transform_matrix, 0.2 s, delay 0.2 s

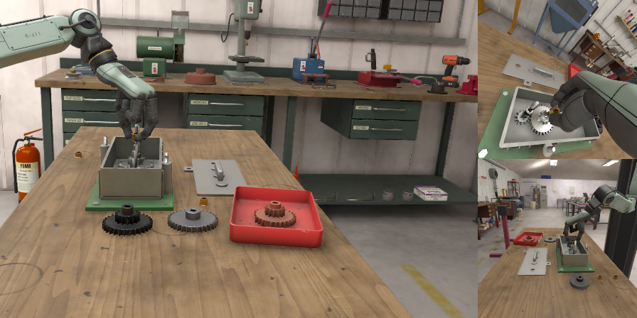R 423 -362 110, 0 0 -100, -12 -99 0, 14, tips 19 39 148, 31 72 150, 8 71 150, -13 51 67. Base. Camera -639 -775 364, 95 15 -26, 17 -98 6
matrix: 0.993 -0.122 0.000 0.423 -0.122 -0.993 -0.001 -0.362 0.000 0.001 -1.000 0.110; gripper: 0.014; thumb: 0.019 0.039 0.148; index: 0.031 0.072 0.150; middle: 0.008 0.071 0.150; ring: -0.013 0.051 0.067
base: 0.000 0.000 0.000

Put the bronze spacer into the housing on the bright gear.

matrix: 0.993 -0.122 0.001 0.423 -0.122 -0.993 -0.001 -0.361 0.001 0.001 -1.000 0.103; gripper: 0.000; thumb: 0.021 0.049 0.146; index: 0.030 0.067 0.148; middle: 0.008 0.067 0.148; ring: -0.013 0.051 0.068
